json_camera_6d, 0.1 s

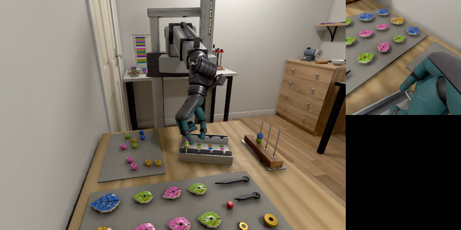R 73 72 568, 30 95 10, -86 31 -41, 12, tips 15 26 122, 15 69 122, 7 36 87, -8 31 78, -18 32 70. Camera 372, -2 -92 -40
{"arm": {"position": [0.073, 0.072, 0.568], "rotation": [0.419, -0.040, -0.907, -0.857, 0.312, -0.410], "gripper": 0.012, "thumb": [0.015, 0.026, 0.122], "index": [0.015, 0.069, 0.122], "middle": [0.007, 0.036, 0.087], "ring": [-0.008, 0.031, 0.078], "little": [-0.018, 0.032, 0.070]}}

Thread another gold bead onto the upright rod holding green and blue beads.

{"arm": {"position": [0.026, 0.086, 0.561], "rotation": [0.480, -0.077, -0.874, -0.822, 0.309, -0.478], "gripper": 0.012, "thumb": [0.015, 0.027, 0.122], "index": [0.015, 0.069, 0.122], "middle": [0.006, 0.036, 0.087], "ring": [-0.008, 0.031, 0.077], "little": [-0.018, 0.033, 0.070]}}
